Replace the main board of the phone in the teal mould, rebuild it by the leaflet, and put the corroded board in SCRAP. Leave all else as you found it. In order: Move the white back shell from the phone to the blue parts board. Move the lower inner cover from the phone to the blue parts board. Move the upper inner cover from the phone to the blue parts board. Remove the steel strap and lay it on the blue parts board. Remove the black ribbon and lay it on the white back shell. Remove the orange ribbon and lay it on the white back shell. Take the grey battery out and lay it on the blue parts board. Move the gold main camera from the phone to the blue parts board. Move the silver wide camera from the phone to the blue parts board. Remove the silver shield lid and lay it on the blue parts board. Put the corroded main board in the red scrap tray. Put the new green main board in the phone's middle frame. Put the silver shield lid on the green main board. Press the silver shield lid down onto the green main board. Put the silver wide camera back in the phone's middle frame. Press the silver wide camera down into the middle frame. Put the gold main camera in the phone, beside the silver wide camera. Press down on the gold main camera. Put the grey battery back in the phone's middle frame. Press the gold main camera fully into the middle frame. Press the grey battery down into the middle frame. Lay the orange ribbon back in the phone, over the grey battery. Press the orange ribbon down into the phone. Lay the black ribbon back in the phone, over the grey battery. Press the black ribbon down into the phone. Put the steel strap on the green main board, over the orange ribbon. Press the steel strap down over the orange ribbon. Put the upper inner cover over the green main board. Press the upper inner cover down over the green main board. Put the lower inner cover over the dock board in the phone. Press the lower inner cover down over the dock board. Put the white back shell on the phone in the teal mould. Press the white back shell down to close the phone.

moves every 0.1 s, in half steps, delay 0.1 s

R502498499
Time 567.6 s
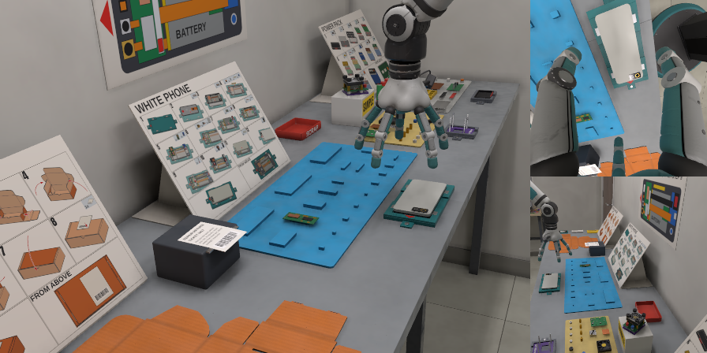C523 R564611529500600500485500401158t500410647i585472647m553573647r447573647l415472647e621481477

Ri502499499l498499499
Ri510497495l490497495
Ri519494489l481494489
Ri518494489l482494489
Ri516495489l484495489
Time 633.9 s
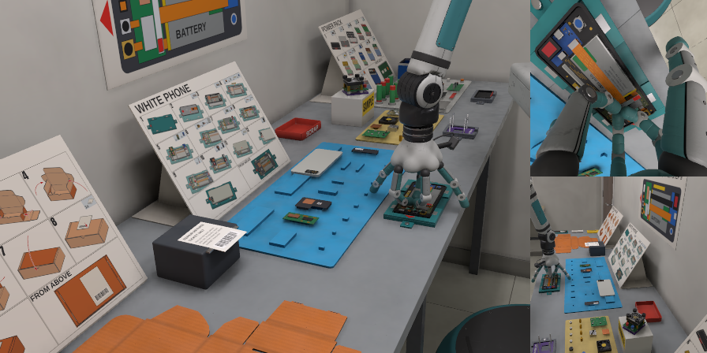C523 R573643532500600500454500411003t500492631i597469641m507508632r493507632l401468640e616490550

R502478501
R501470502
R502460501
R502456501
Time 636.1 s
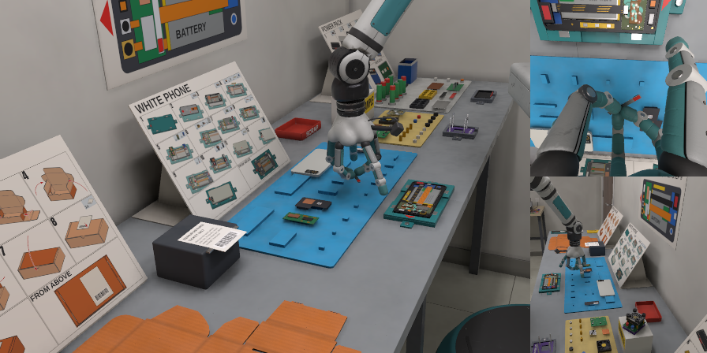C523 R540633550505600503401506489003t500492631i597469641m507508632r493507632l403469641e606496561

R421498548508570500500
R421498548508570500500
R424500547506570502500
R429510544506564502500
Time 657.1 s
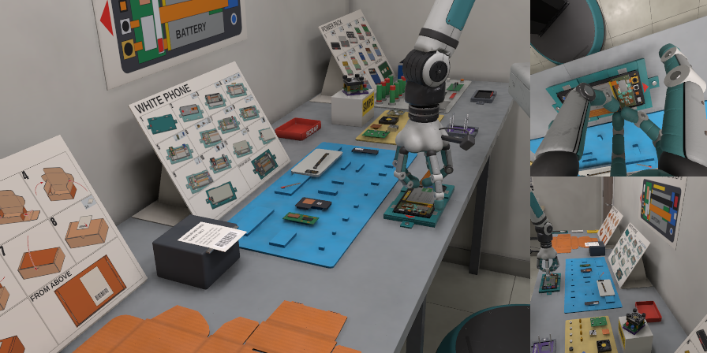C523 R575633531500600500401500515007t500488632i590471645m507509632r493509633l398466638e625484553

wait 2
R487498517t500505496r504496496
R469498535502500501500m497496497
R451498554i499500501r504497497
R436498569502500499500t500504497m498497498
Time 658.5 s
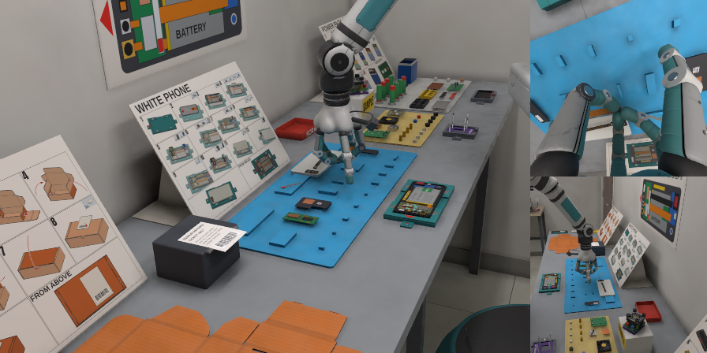C523 R534633572501600505401501514007t500488632i589471645m507509632r493509633l398467639e605496569

R424506582504498501500
R433514572504500501500
R457530548
R481540522
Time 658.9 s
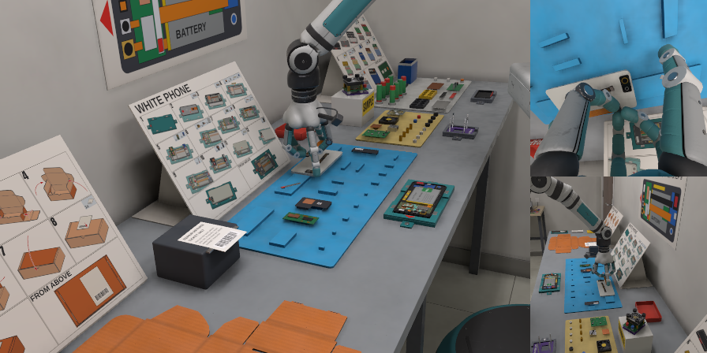C523 R518636589502600507401501514007t500488632i589471645m507509632r493509633l398467639e596507577

R496532507
R501518502
R502510501
R502508501
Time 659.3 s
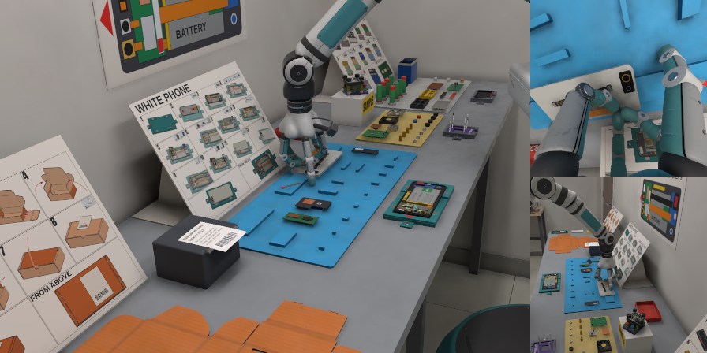C523 R516642591501600508401500514007t500488632i589471645m507509632r493509633l398467639e592512579

R502504501502500501500
hold
hold
Rt500502499m498498498r503498498
Rt500501499m499499499r501499499l501500500
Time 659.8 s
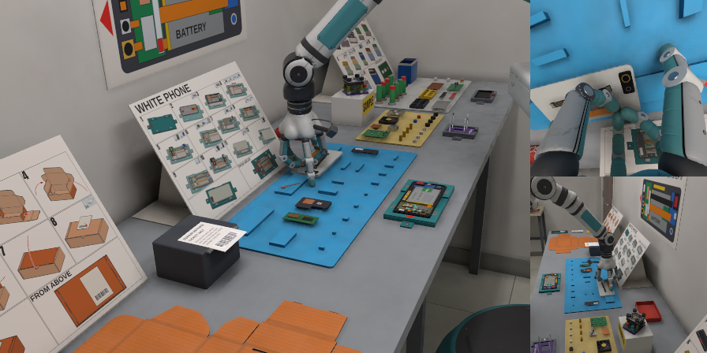C523 R516643591501600508401500514007t500488632i589470645m507509632r493509633l398467639e592513579

R502502499502500501500t500499500i500501500m500501500r500501500l500499500
Ri500501500m501501500r499501500l499500500
Rt500498500i501500500
Rm501501500r499501500
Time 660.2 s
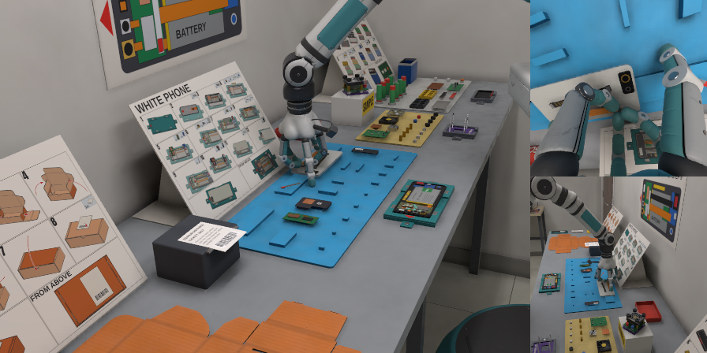C523 R516643591501600507401500513008t500488632i589470645m507510632r493510633l398466638e592513579

Rt500497500m502503500r498503500
Rt500494500i505499497m504506500r496506500l496499497
Ri517496490l493498494
Ri518496489l492497493
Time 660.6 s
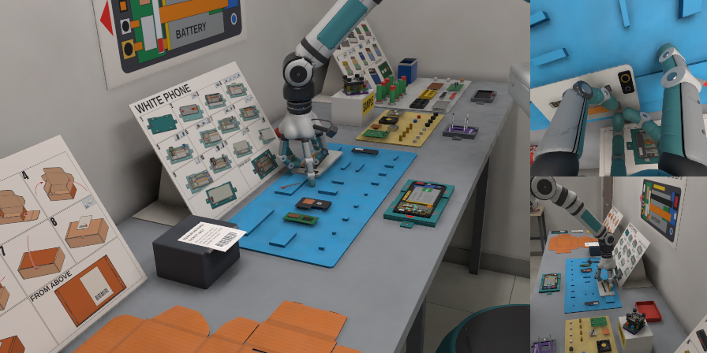C523 R516643591501600507401500513015t500484632i589470645m509512632r491512633l398467638e592513579

Ri516496489l493498494
Ri511496491l495498496
Rl497499497
R503494503
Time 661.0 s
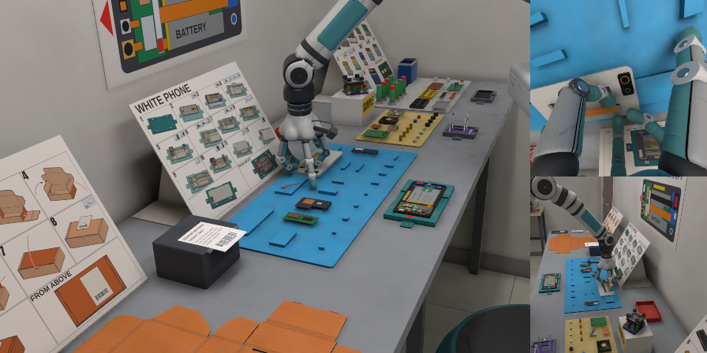C523 R516643590501600508401500514023t500481632i608465633m512516632r488516633l389464631e592513578

R503488503
R502480501l496499496
R502474501l496499496
R502466501
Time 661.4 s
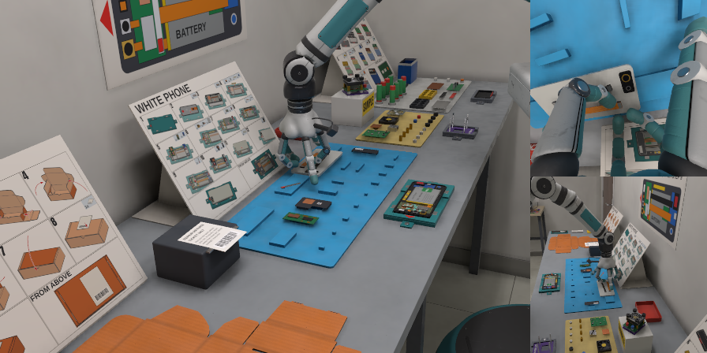C523 R516641591501600508401500514023t500481632i613463629m512516632r488516633l391464633e592512578

R501460502l496499496
R502472501l496499496
hold
hold
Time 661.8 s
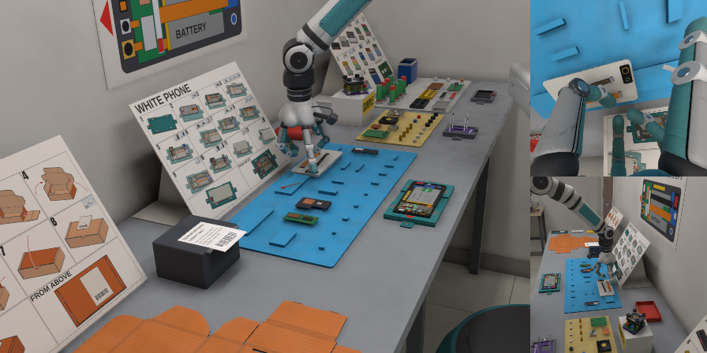C523 R516634591501600508401500514023t500481632i613463629m512516632r488516633l390464632e595508578

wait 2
Rt500499501m500500501r500501500
Rt500491507m505507507r495507506
Rt500473515m517524516r483524516
Rt500450516m532544516r468544516
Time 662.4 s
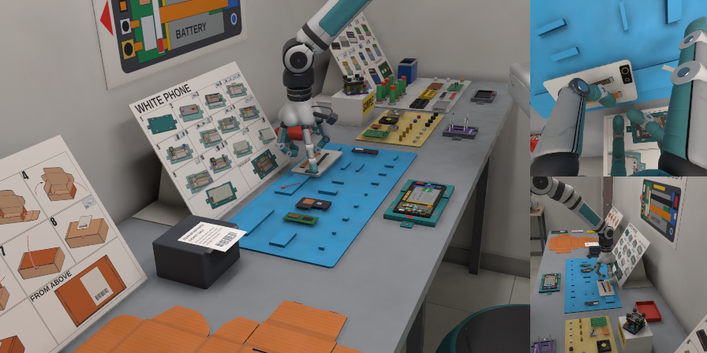C523 R516635590501600508401500514027t500478634i613463629m513517634r487517634l390465632e595508578

Rt500442508m533545508r467545508
Rt500457500m523532500r477532500
Rt500477496m514519496r486519496
hold
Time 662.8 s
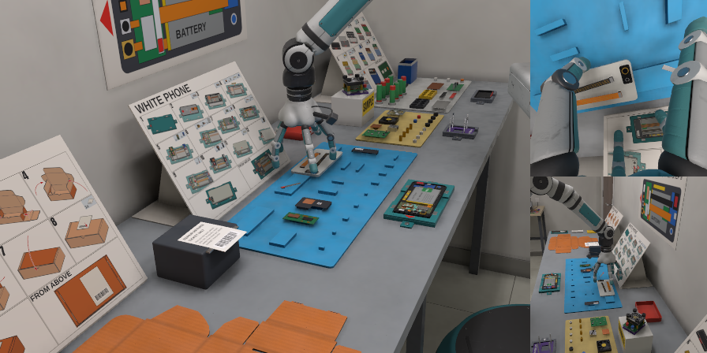C523 R516635590501600508401500514143t500418649i613463629m546564650r454564650l390465632e595508578

Rt500497499r495507497
Rr497505498
R506498500500504500500t500508500m499499499r500501498l497499497
R519498491499514502500t500514500m497495499r503496499
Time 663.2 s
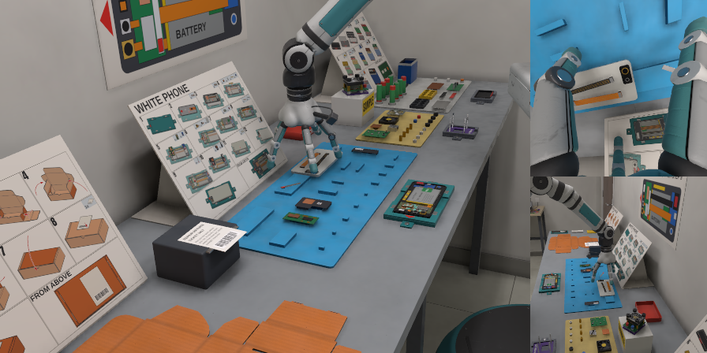C523 R516635590501600509401500514158t500410647i613463629m553573647r447572647l390465632e595508578

R534496477499526504500m495493500r506492500
R550492465497540503500t500508499m494492499r506491500
R565492456497552503500t500505500m494492500r506491500
R573492448496562505500t500504500m494491500r506491500
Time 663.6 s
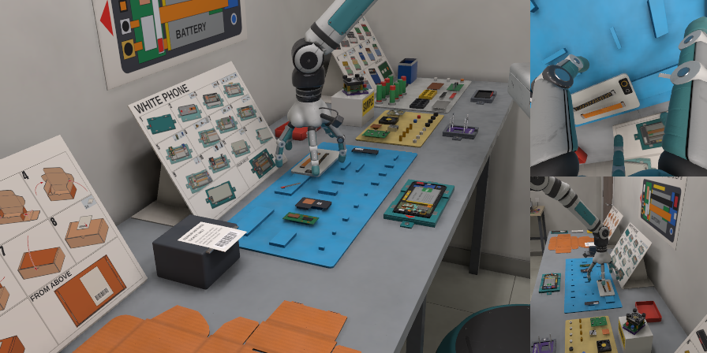C523 R523634586501600507405498533142t500424647i613463629m548565647r452565647l390465632e598503576

R579492444496566505500t500504500m494491500r507491500
R581492442497566503500t500505500m493491500r507491500
R581492444497568503500t500506500m493491500r507491500
R581492444495568503500t500507500m493491500r507491500
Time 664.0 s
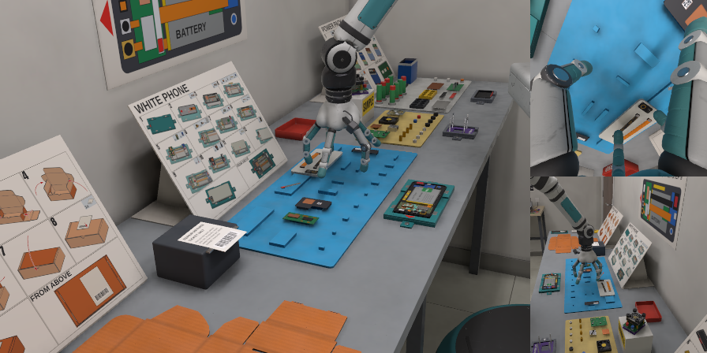C523 R539633573500600505432496573121t500430647i613463629m540555647r460555646l390465632e607494571

R581492444495568503500t500507500m493491500r507491500
R581492444496568501500t500507500m497496500r503496500
R581492442496566501500t500508500m497496500r503496500
R579492442496566501500t500508500
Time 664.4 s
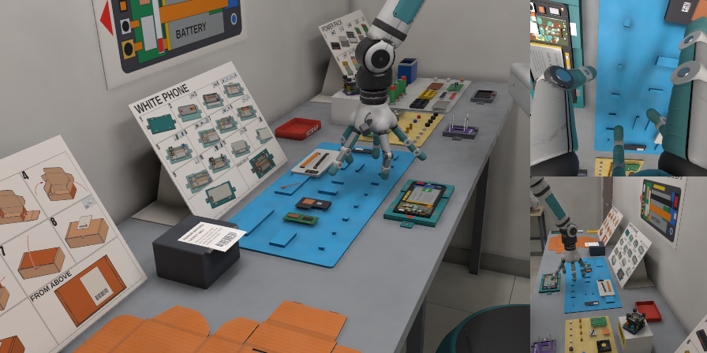C523 R557631560500600503478497597099t500438647i613463629m533545647r468545646l390464632e617487566

R578492446496566501500t500499500m498497500r502497500
R573494450496562501500t500510498i498501502m492489498r508489498l499499499
R563496456496554501500t500502500i500501500m500499500r500499500l497499497
R547500468496540499500t500503500m501502500r498502500l496499496
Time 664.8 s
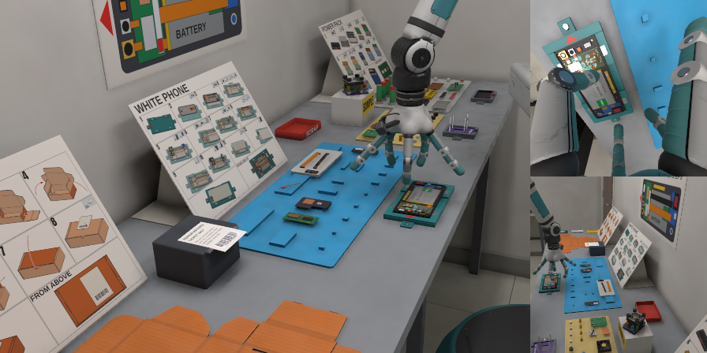C523 R573630548499600501526500596089t500444646i613463629m530541646r470541646l390464632e627481561

R531504480496526499500t500499501i501500499r496505501l497499497
R517504490498512499500l497499497
Rm501501500r500501500
hold
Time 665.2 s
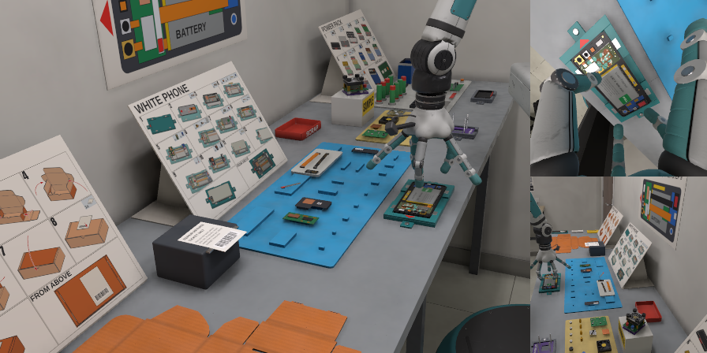C523 R581631543499600499547501588089t500447647i613464629m530542646r469542647l389464631e630480559

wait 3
R501498502
hold
hold
R500514500
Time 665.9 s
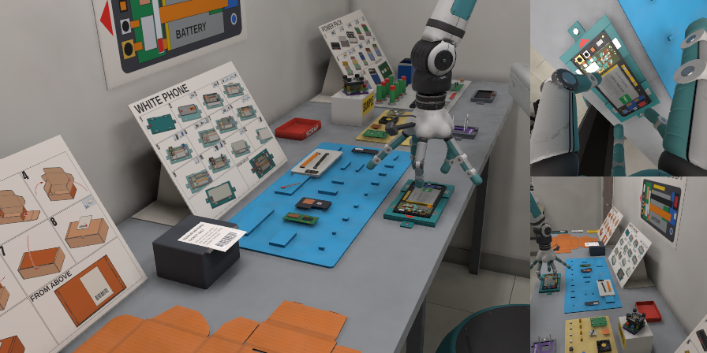C523 R581631543499600499546501589089t500447647i613464629m531542646r469543646l389464631e630480559

R500530500
R499538502
R499536502500498500500
R502528501
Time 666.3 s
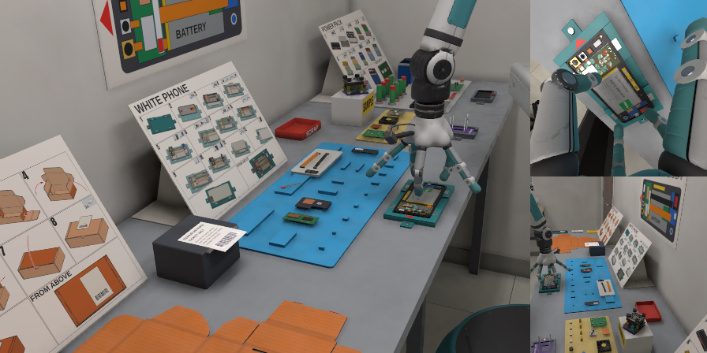C523 R580636542499600499546501589089t500447647i613464629m531542646r469543646l389464631e625483558

R504518501
R503510503
R501508502
hold
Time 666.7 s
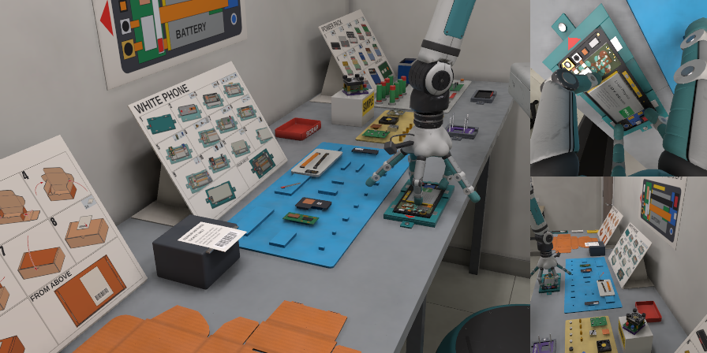C523 R580641543500600499546501589088t500447647i613464629m531542646r470542646l389464631e621485556

Rr499501502
hold
R502506501
Rt500502500m499499500r501500502l499499498
Rt500505500m497496500r503497501
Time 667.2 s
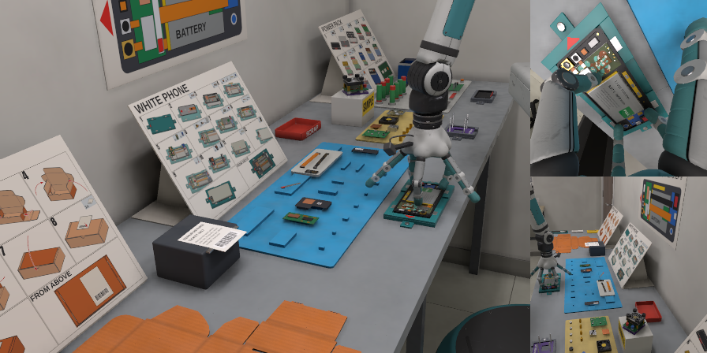C523 R580641542501600500545500589089t500447647i613464629m531542646r469542645l389464631e620486556

Rt500505500
Rt500505500m497496500r503496501
Rt500501500m497496500
Rl496499496
Rm497496500
Rm497496500
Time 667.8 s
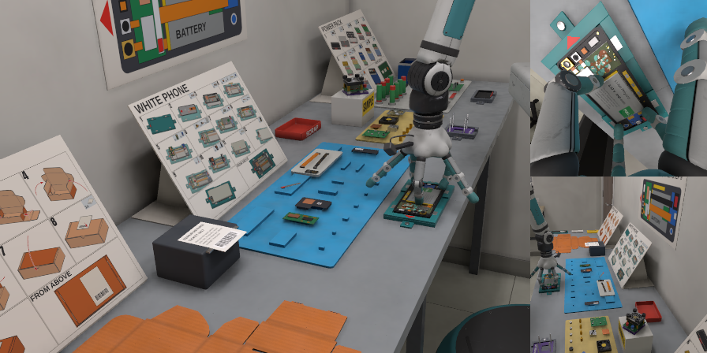C523 R581641543501600500545500589082t500451647i613464629m528539647r470541646l392464633e620486556

hold
Rm497496500r500501501
hold
Rm497495500
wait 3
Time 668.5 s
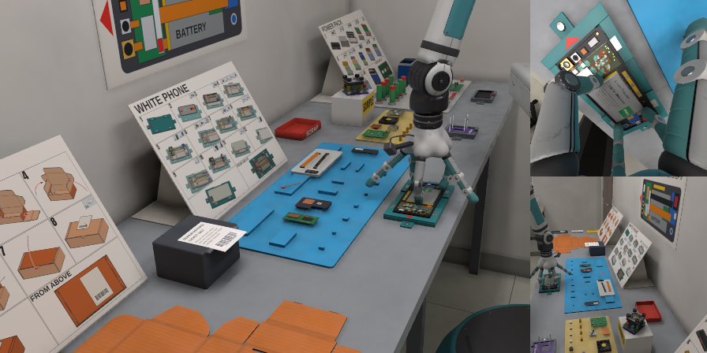C523 R580641543501600500546499589082t500451647i613464629m527539647r470541646l392464633e621486556

hold
Rm497494500
hold
hold
Rm496494499
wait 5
Rt500505499m498496499r502498501
Rt500513497i496501504m494490497r507492499l498500499
Rt500520494i494502505m489484495r511486497l501501501
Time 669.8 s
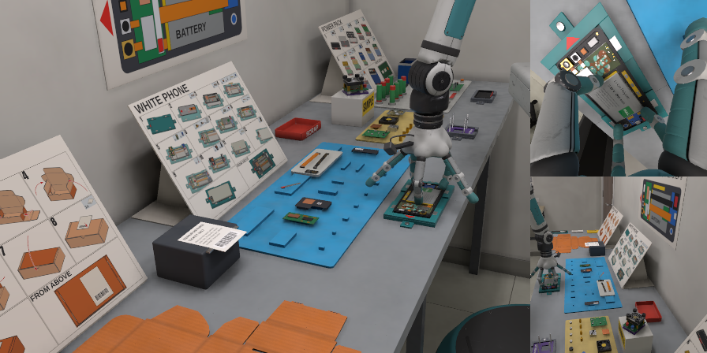C523 R580641543500600500546499589081t500452647i613464629m527538647r469541646l392464633e621486556

Rt500518494m488483494r512485497l504502504
Ri494502505m488482494l506502505
Ri494502505l506502505
Ri494502505l505501504
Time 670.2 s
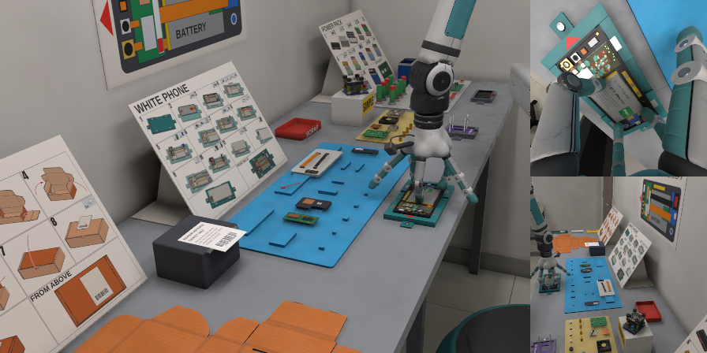C523 R580641543500600500545500589075t500457646i607466635m526538647r472538646l394466636e621486556

Ri494502504
Ri495501504l503501502
hold
Ri495501503
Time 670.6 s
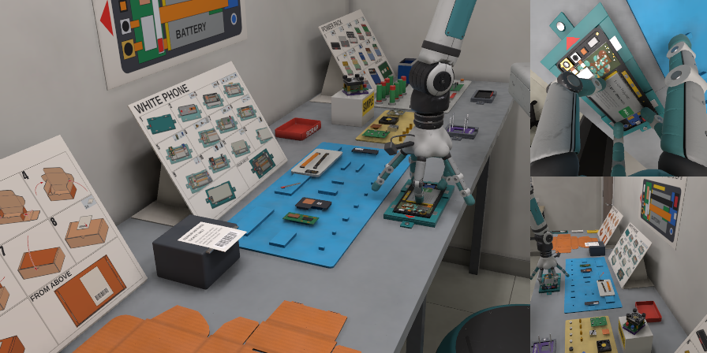C523 R580641543500600500545500589075t500457646i600468640m526538647r472538646l399467639e621486556

Ri498501501l502501501
hold
R500504500i499500500l503501502
Ri497501501l504501502
R500502500498500499500
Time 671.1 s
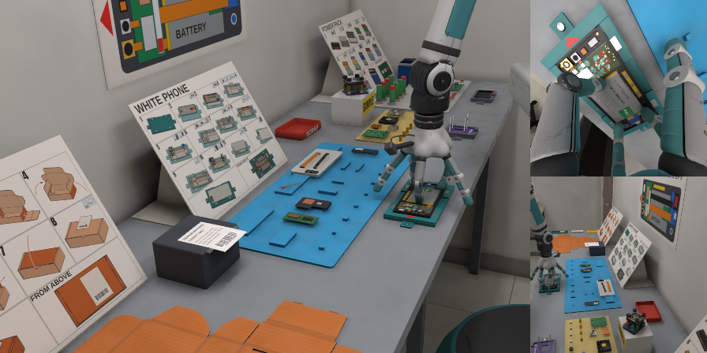C523 R580641543500600500545500589075t500457646i596469642m526538647r472538646l403469641e621486556

Ri496501502
R500500500i495501502l502501501
Rl503501501
R502498501500502500500
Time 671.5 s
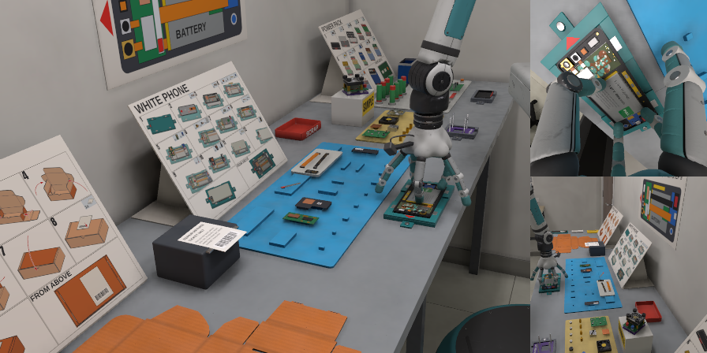C523 R580641543500600501545499589075t500457646i591470644m526538647r472538646l406470643e621486556

hold
R500496500r509487496l502501501
hold
R500494500500500500500
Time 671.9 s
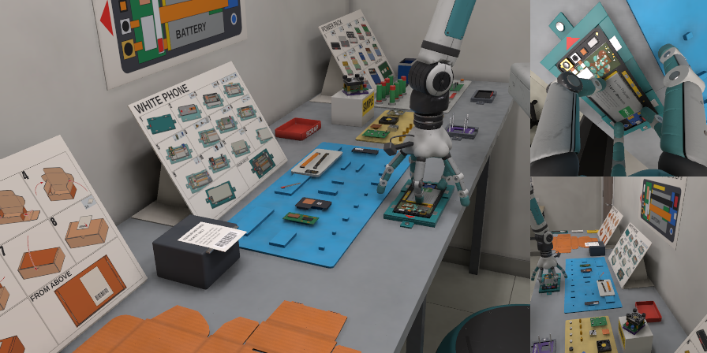C523 R580641543500600501546499589075t500457646i589471645m527538647r473538646l409471644e621486556

hold
R502494501500500500500
R502496501
hold
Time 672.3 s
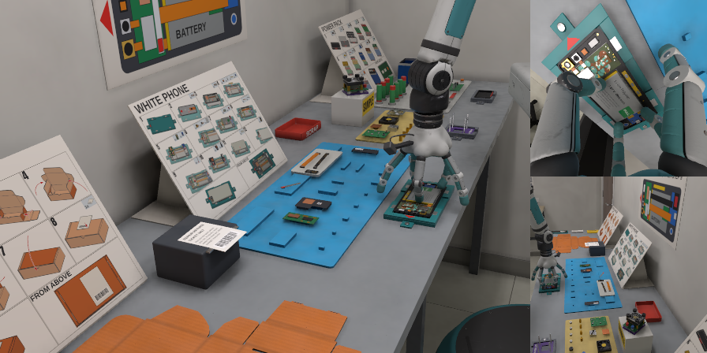C523 R580640542501600501546498589075t500457646i589471645m526538647r472538646l411471645e621485556

R502496501500500500500
R501494502
hold
R501496502
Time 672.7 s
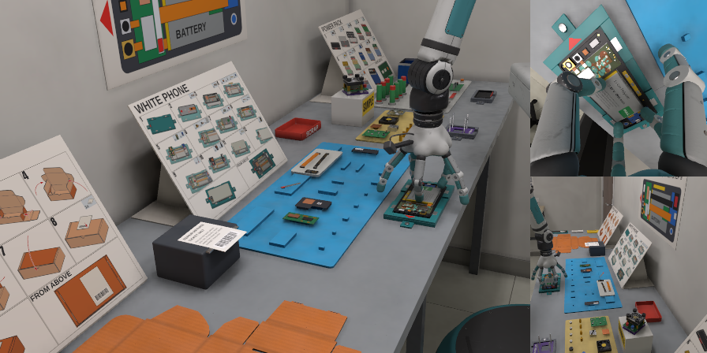C523 R580640542501600502546498589075t500457646i589471645m526538647r472538646l411471645e622485556

R504496501
R504496501
hold
hold
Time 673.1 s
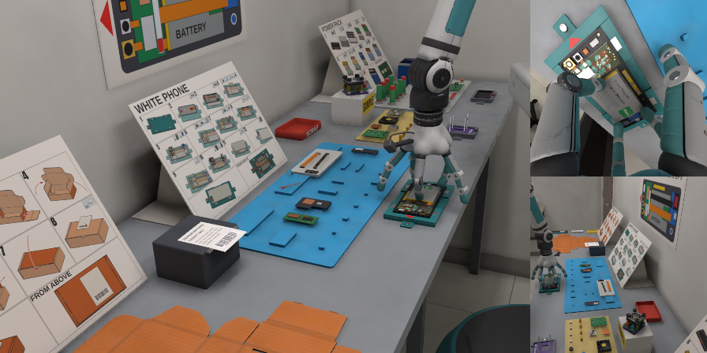C523 R580639542501600501546498589075t500457646i589471645m526538647r472538646l411471645e622485556

R501494502t500516495m489484495r508489497
R501488502t500514496m490485495r508490497
R502478501r507490497
R502468501t500513496m491486495r507491497
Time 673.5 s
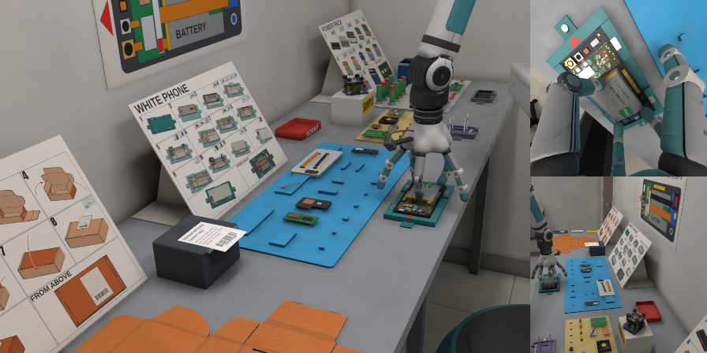C523 R580638543501600501546498589075t500457646i589471645m526538647r472538646l411471645e623484557

R502462501498500501500m491486496
R501460502t500512497m491487496
R501474502r506492498
hold
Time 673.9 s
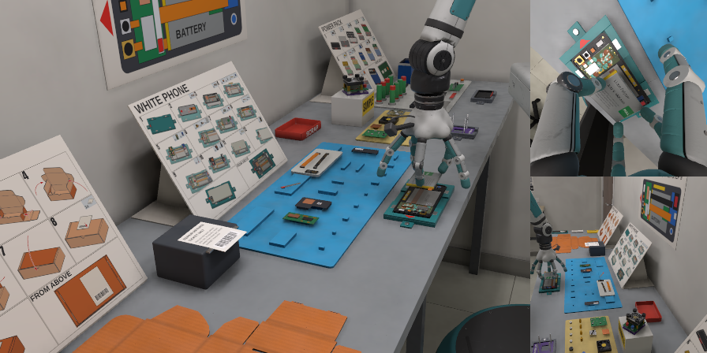C523 R580630542500600500546500589075t500456646i589471645m526537647r472537646l411471645e630480559

hold
hold
hold
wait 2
R481498492
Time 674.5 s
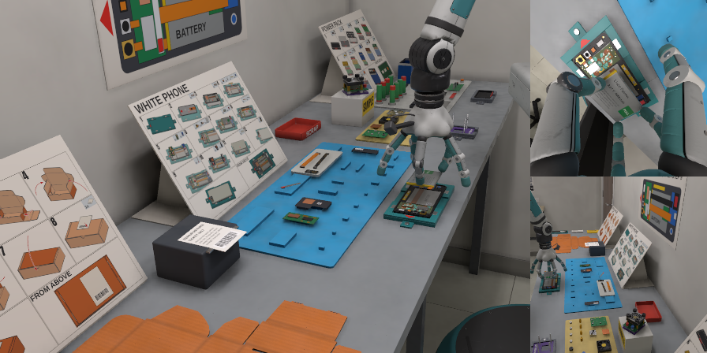C523 R580630542500600500546499589075t500456646i589471645m526537647r472537646l411471645e631480559

R458498481r506493498
R432498468m492488496
R414498460
R399498454
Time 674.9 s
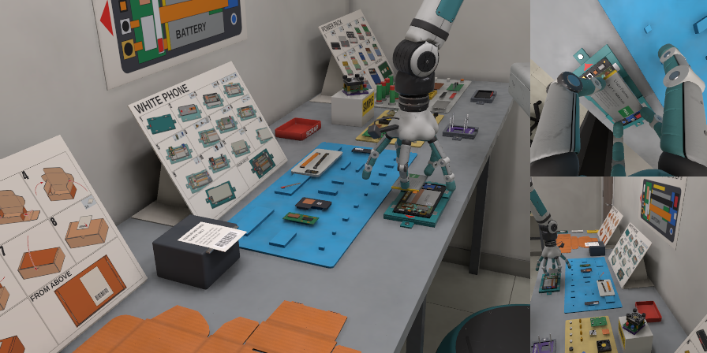C523 R569630537501600501546499589075t500456646i589471645m526537647r472537646l411471645e625483557

R392498450
R388498449499498502500
R388498449
R390496449
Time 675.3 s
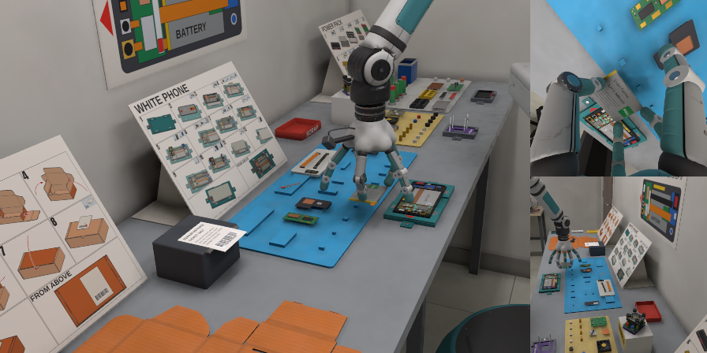C523 R544630526501600501545499589075t500456646i589471645m526537647r472537646l411471645e613493551

R390496449
R392498450
R396498451
R403502455
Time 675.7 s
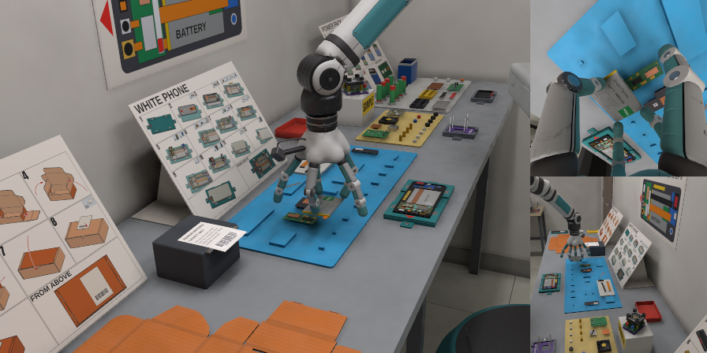C523 R520630514501600501545499589075t500456646i589471645m526537647r472537646l411471645e600508545

R412510460
R436524471
R467540486
R489540495
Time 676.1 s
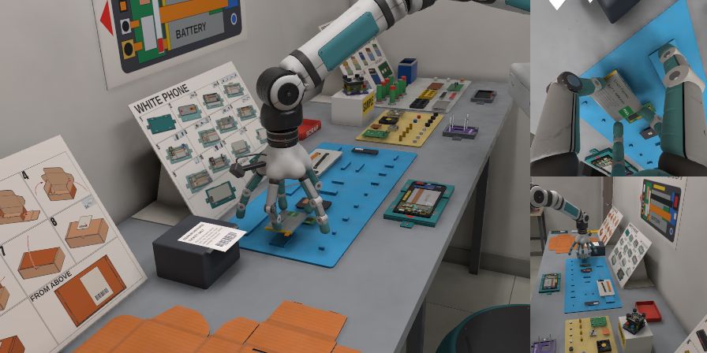C523 R503634506501600501545499589075t500456646i589471645m526537647r472537646l411471645e590527541

R498526499
R502512501
R503506503
R501504502
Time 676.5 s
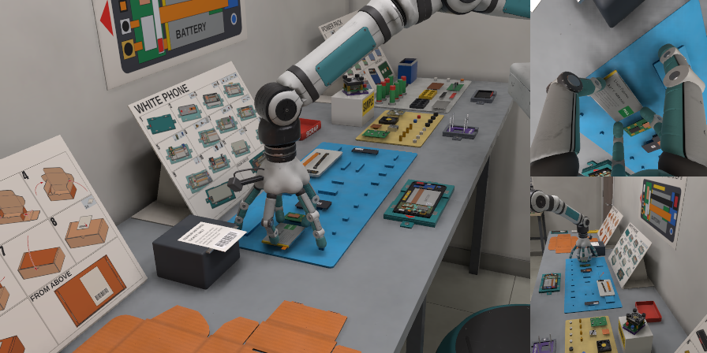C523 R502640506500600501545499589075t500456646i589471645m526537647r472537646l411471645e588533540

R501500502
hold
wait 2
Rt500510497i503499499m493490497r505494498l497499499
Rt500502499i513496493m498497499r502499500l488496493
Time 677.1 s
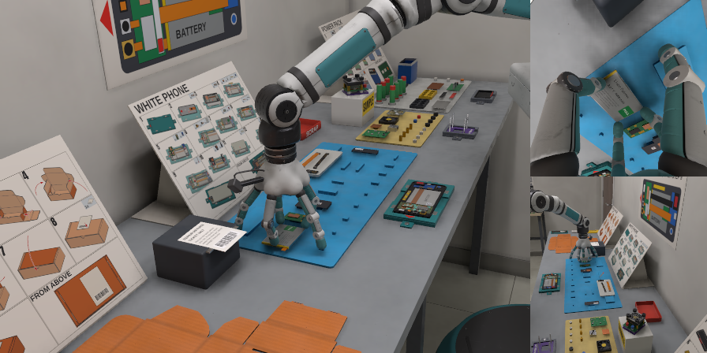C523 R502641506500600501545500589075t500456646i589471645m526537647r472537646l411471645e588533540

Rt500494500i515496491m503503499r498504500l487495492
Rt500491501i517495489m504506500r497505501l485495490
Rt500491501i514496489m505507500r496505501l486495489
Rt500495500m503504500r498503500
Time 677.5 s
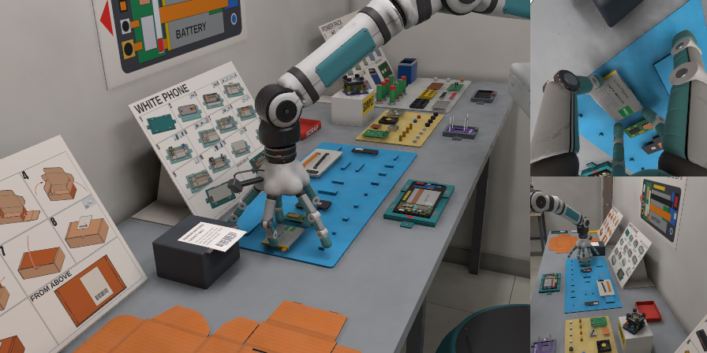C523 R502641506500600501545499589084t500450647i606466635m529540646r470541647l396466636e588533540

Rt500499500l494498494
Ri502499498
R502494501i502499498
R502488501l499500500
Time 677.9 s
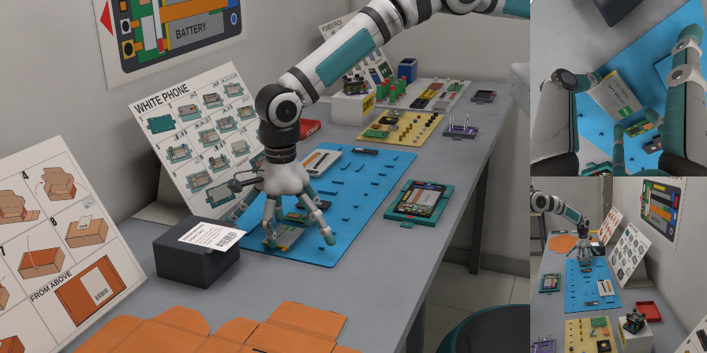C523 R502641506500600501545499589089t500447647i608465633m531543646r469542646l388464629e588533540

R504478501i504499496l500500501
R503470503l500500501
R501474502
R501486502i502499498
